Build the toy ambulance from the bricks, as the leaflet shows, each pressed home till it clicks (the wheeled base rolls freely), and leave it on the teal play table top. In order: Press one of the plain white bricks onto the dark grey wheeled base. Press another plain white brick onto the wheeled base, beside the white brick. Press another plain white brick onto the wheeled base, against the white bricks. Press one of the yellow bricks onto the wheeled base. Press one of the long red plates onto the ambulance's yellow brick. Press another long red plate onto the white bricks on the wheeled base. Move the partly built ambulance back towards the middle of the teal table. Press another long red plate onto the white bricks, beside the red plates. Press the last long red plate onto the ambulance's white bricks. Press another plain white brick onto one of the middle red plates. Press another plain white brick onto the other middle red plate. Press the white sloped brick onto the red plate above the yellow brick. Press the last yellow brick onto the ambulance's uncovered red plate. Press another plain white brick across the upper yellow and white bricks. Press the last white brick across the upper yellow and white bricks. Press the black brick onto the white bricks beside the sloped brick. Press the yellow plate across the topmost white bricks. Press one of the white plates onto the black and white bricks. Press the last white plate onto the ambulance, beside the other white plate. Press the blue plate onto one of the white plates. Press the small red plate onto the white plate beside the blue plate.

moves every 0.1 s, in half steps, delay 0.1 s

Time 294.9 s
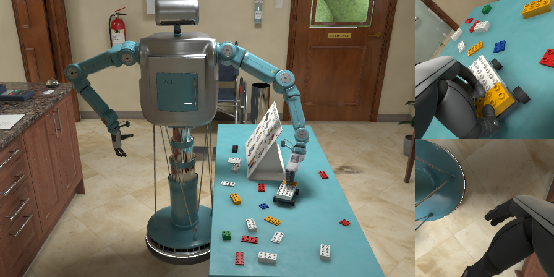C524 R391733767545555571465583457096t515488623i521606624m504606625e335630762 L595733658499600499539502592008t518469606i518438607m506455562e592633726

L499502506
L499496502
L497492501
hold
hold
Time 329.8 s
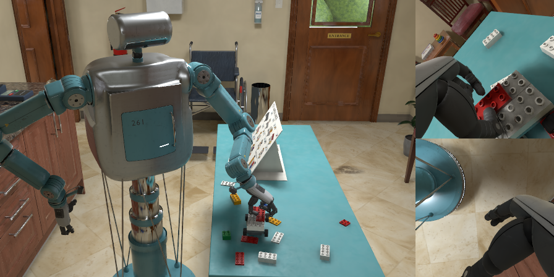C524 R366733596503555583491583445096t515488623i521606624m504606625e320630564 L552726580500600501402499520014t517474607i518434607m507455563e538662659

L432500390498492499500e446532385
L432504391498492499500t500500499e441522387
L436512396500492500500e438510388
L448532416500494500500e441502408
L463552441t499500500e450498430
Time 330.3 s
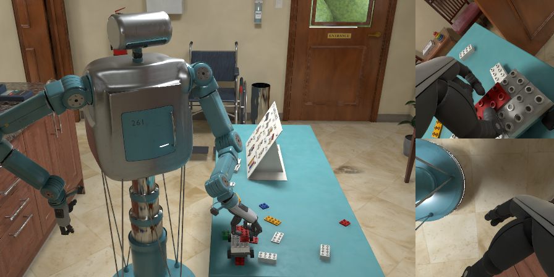C524 R366733596503555584491583446096t515488623i521606624m504606625e320630564 L533729550500600501401500512014t518474606i518434607m507455563e520670624

L480560470498498499500
L491554491
L495552502t503504505i499500501m500501511
L504500500502500501500t505503506i500504499
L504504497t506502507i501506499m500500505
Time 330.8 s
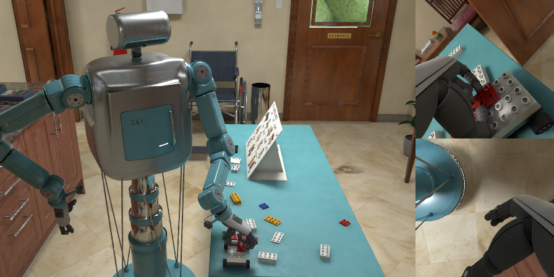C524 R366734596503555583491583445096t515488623i521606624m504606625e320630564 L530733545500600500401500511013t513471602i517429608m507457572e516669618

Lt504500504m500500498
L498512504498500499500
Lm500500497
hold
L500510504i500504499
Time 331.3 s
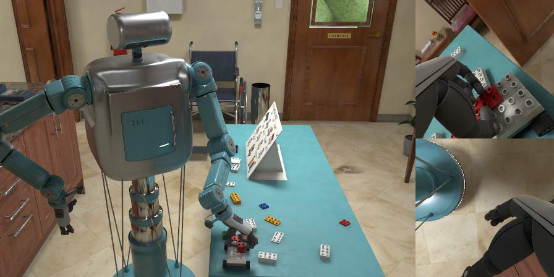C524 R366733596503555583491583445096t515488623i521606624m504606625e320630564 L531732543501600499401501511012t515471603i518431608m507456569e516669618

L499508506
L501506507
hold
L502504505
hold
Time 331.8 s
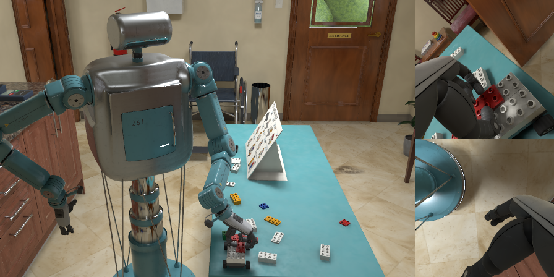C524 R366733596503555583491583445096t515488623i521606624m504606625e320630564 L531732544501600499401501511012t516472605i517432608m507456568e516669618

L502504505t501498500
Lm500500499
L502510505m500500498
L502514505t500499501i500502500
L500516504t500500501m499500500
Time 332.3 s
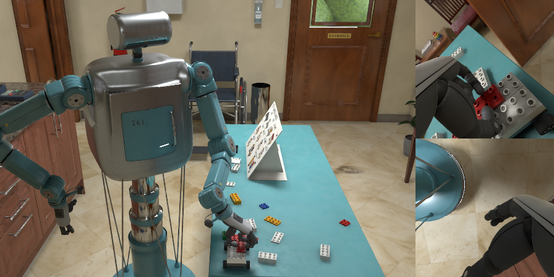C524 R366733596503555583491583445096t515488623i521606624m504606625e320630564 L531732544501600499401501511012t516471604i517432608m507456567e516669618

L500518504m500500502
Lt501501502i501502499m500500503
Li500502499
Lt500501501i500501500m500500499
Lt500501500i500500501
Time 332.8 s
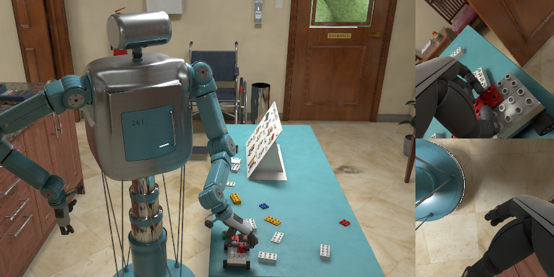C524 R366734596503555583491583445096t515488623i521606624m504606625e320630564 L531732544501600499401501511012t516470603i517431608m506456569e516669618

Li500499500
Lt500503502i500498500
Lt500503502
hold
Lt500504503
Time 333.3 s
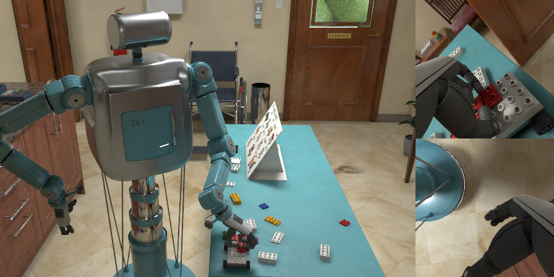C524 R366733596503555583491583445096t515488623i521606624m504606625e320630564 L531733543501600499401501511014t515471601i517428608m506456568e515669618

hold
hold
Lt501504503
hold
L501506507t501504504
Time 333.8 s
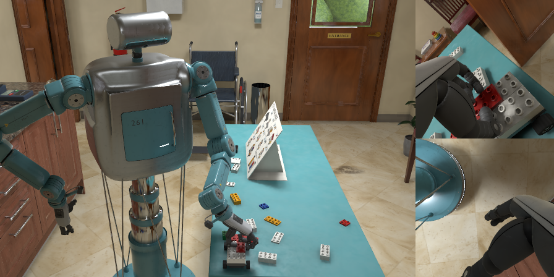C524 R366733596503555583491583445096t515488623i521606624m504606625e320630564 L531733543501600499401501511015t515473602i517428608m506456568e516669618

L501500507
L502494505
L502490505
L503492504i500501500
L501496503m500500503
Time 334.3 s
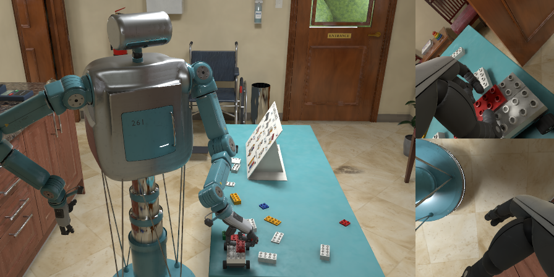C524 R366733596503555583491583445096t515488623i521606624m504606625e320630564 L531731544501600499401501511019t516476606i517428608m506456568e516670619

Lm500500505
Lt501500500m500500505
hold
L502490501t501501501m500500502
L500476500
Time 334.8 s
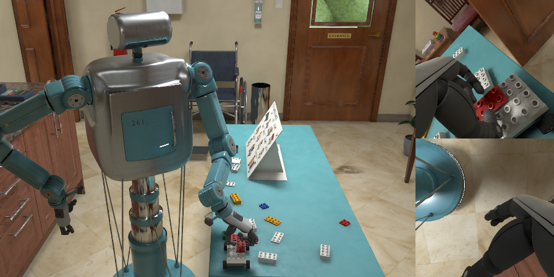C524 R366733596503555584491583446096t515488623i521606624m504606625e320630564 L531730544501600499401501511018t517476606i517429608m506457573e517670619

L496470500
L492470503i500500499
L486478506502496501500
L484488510502492501500
L487496507502494501500
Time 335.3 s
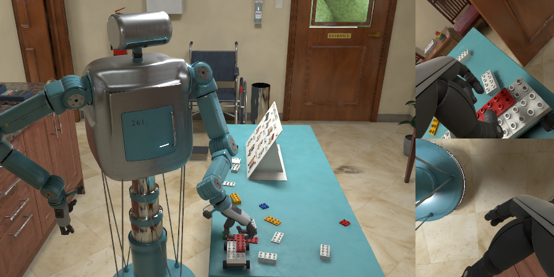C524 R366733596503555583491583445096t515488623i521606624m504606625e320630564 L529723545500600500400500509019t517477607i517429607m506457574e517670620

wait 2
L500500500
Li500500501
Lt500502503i500497505m500500503
Lt501510512i500487514m499499519
Lt500522517i501475516m498480540
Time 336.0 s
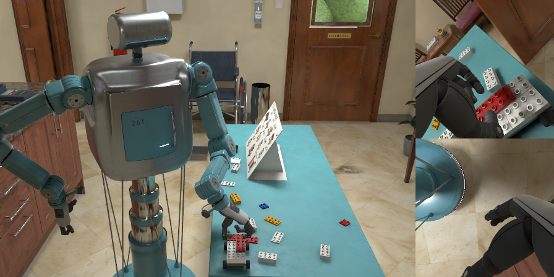C524 R366733596503555584491583446096t515488623i521606624m504606625e320630564 L528723546500600500400500507025t517480612i516424615m506457581e516670620

Lt499529512i503472510m498446545
Lt500523504i505484503m499447529
Lt498513499i503494500m500464508
Lt498506499i502497499m500482500
hold
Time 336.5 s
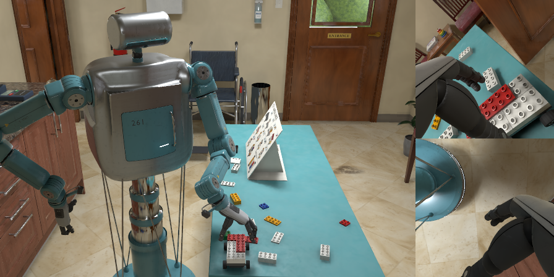C524 R366733596503555584491583446096t515488623i521606624m504606625e320630564 L528723546500600500400500507096t516511623i521396625m504401626e516670620

hold
L498512499t500490501i500504500m500508499
L496526500t500489501i500503500m500511499
L497536501t500492501m500505500e496498496
L500538500t500497500m500503500
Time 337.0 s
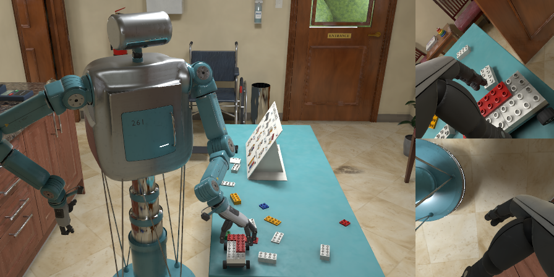C524 R366733596503555583491583445096t515488623i521606624m504606625e320630564 L527727546500600501400500507084t515503624i521404627m504403625e515670620

L500536500
L498534499t500496500i500495498m500505500
L500526500t500494500i500492498m500506500
L500516500m500505500
Lt500495500m500505500
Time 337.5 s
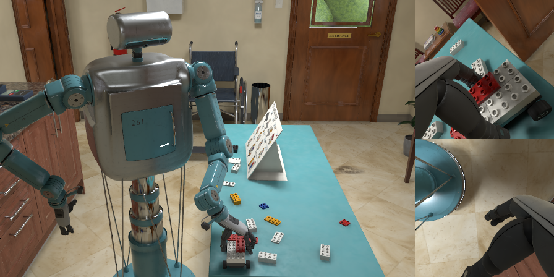C524 R366733596503555584491583446096t515488623i521606624m504606625e320630564 L527735546500600500400500507077t515497624i521400626m504409625e513670618

L500502500t500495500m500505500
Lt500495500m500505500
Lt500495500m500505500
Lt500496500m500505500
Li500502501m500501500
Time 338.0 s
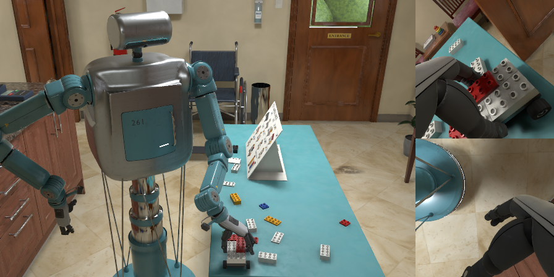C524 R366733596503555584491583446096t515488623i521606624m504606625e320630564 L527736546500600500400500507070t515491624i521397625m504415625e513670618

Lt500488500i500508502m500503500
Lt501480498i500512503m500506499
Lt501480498i500511503m500508499
L500492500i500509501m500512498
L500482500t500482497m501514498
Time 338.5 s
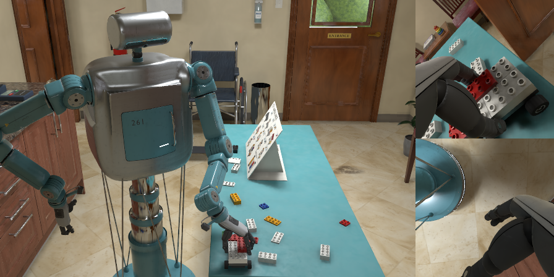C524 R366733596503555584491583446096t515488623i521606624m504606625e320630564 L527736546500600500400500507061t516486625i521407628m504413625e513670618

L500470500i500504500
L500460500t499481497i500502500m501515498
L500456500
L500460500
L500474500
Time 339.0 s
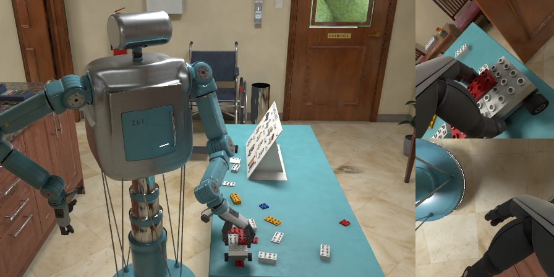C524 R366733596503555584491583446096t515488623i521606624m504606625e320630564 L527727546500600500400500507059t516486624i521410628m504413625e515670620

hold
hold
hold
L520500522500502500500
L542500546500504500500e540502549
L559500566502506501500e554500570
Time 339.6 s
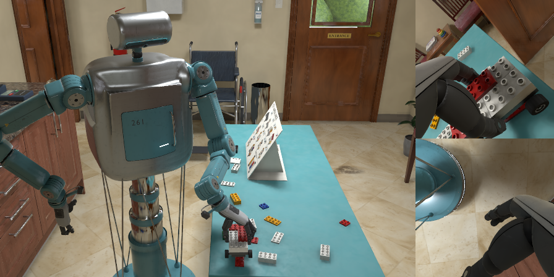C524 R366734596503555584491583446096t515488623i521606624m504606625e320630564 L528724547500600500400500508059t516486624i521410628m504413625e517670622

L566500574502506501500e556496580
L570500578502508501500e555490586
L571498576499510502500e554480588
L573498577499510502500e552472587
L572500579502510501500e550466583
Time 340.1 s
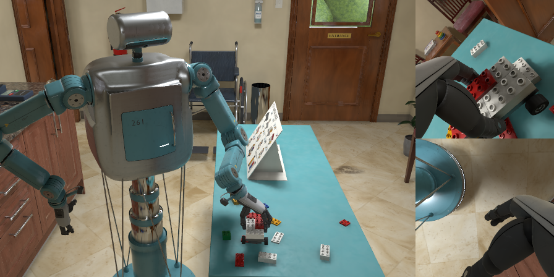C524 R366733596503555584491583446096t515488623i521606624m504606625e320630564 L546724567499600501401499515059t516486624i521410628m504413625e531668642

L570500578502510501500e547460580
L570500578502510501500e544452576
L570500578502510501500t498482497
L570498578502512501500
L570498578502510501500
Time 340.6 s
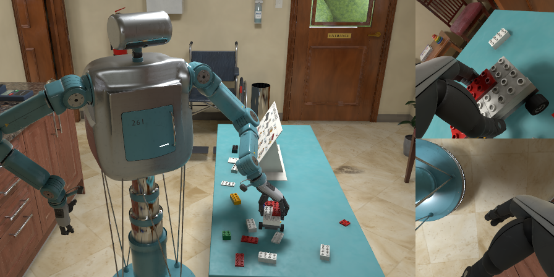C524 R366733596503555584491583446096t515488623i521606624m504606625e320630564 L567725589498600502403498525059t516486624i521410628m504413625e546653667

L572500579502510501500
L572500579502510501500
L571500576500508500500e530426538
L571504576500508500500
L566512574502506501500
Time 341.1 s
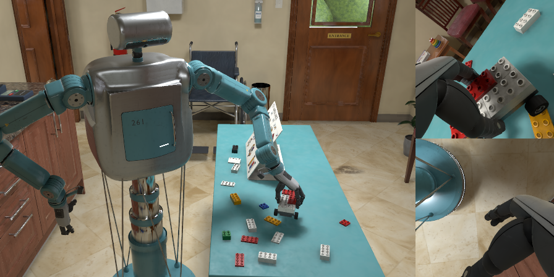C524 R366733596503555584491583446096t515488623i521606624m504606625e320630564 L584725608498600503406497533059t515486624i521410628m504413625e552639677

L549534554502504501500
L528552532500502500500
L511552514
L503540504
L500522500
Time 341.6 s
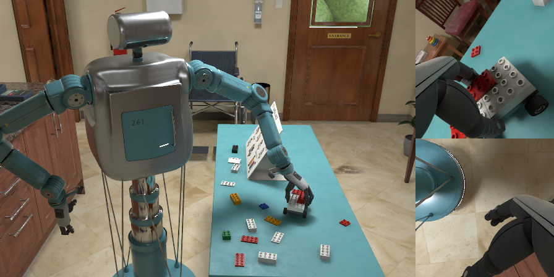C524 R366733596503555583491583445096t515488623i521606624m504606625e320630564 L595734620497600504407496536059t515486624i521410628m504413625e552638679

hold
hold
hold
L498502499t500491499i500501500m500508499
Lt501500500i500499500m500501500
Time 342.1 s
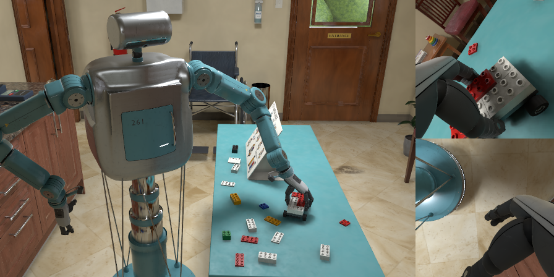C524 R366733596503555584491583445096t515488623i521606624m504606625e320630564 L595737620498600504407496536059t515486624i521411628m504413625e551640678

Lt500501500m500499500
Lt500501500i500498500m500499500
Lt500502500i500498500m500498500
L500502500t500503500i500498500m500498500
Lt500512500i500492499m500492500
Lt500514500i500488497m500493500
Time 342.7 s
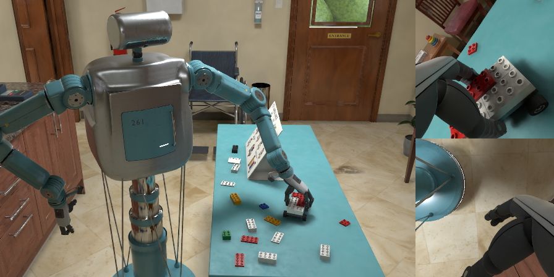C524 R366733596503555584491583446096t515488623i521606624m504606625e320630564 L595737620497600504407496536066t515489624i521407627m504410625e551641678

Li500488497m500496500
Li500494498
Li500499500
hold
Li500501500
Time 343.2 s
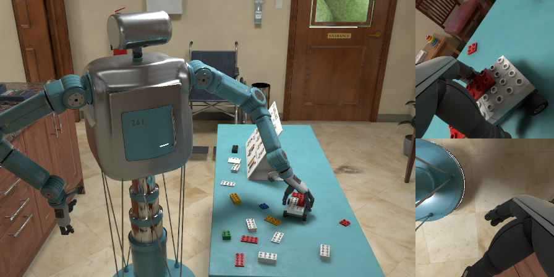C524 R366733596503555584491583446096t515488623i521606624m504606625e320630564 L595737620497600504407496536089t515503624i521395625m504404625e551641678

Li500502501
Li500503501
L500492500i500504501
L500478500i500504500
L500464500i500504500
L502454501i500503500
